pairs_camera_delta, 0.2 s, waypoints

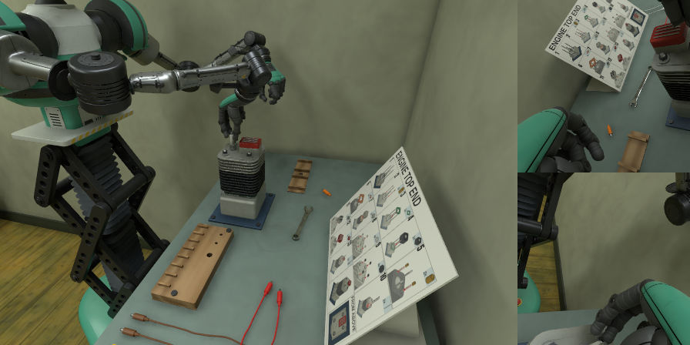R -77 -110 858, 1 87 50, -60 -39 70, 17, tips 14 31 124, 24 63 125, 7 63 125, -10 40 66, -22 39 60. L 35 -239 1037, 1 86 51, -56 -42 72, 10, tips 18 -29 106, 18 -64 108, 7 -44 74, -10 -40 66, -21 -39 59. Base. Camera 582, -1 -87 -49

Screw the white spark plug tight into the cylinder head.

R: position x=+0 y=+1 z=-2 rotation rx=-0.3 ry=+0.3 rz=+0.0 grip=+1 thumb thumb_x=+0 thumb_y=+0 thumb_z=+0 index index_x=+0 index_y=+0 index_z=+0 middle middle_x=+0 middle_y=+0 middle_z=+0 ring ring_x=+0 ring_y=+0 ring_z=-1 little little_x=+0 little_y=+0 little_z=+0 | L: position x=+0 y=+0 z=-1 grip=+1 thumb thumb_x=+0 thumb_y=+1 thumb_z=+0 index index_x=+0 index_y=+0 index_z=+0 middle middle_x=+0 middle_y=+0 middle_z=+0 ring ring_x=+0 ring_y=+0 ring_z=+0 little little_x=+0 little_y=+0 little_z=+0 | base forward=+0 left=+0 turn_left=+0.0
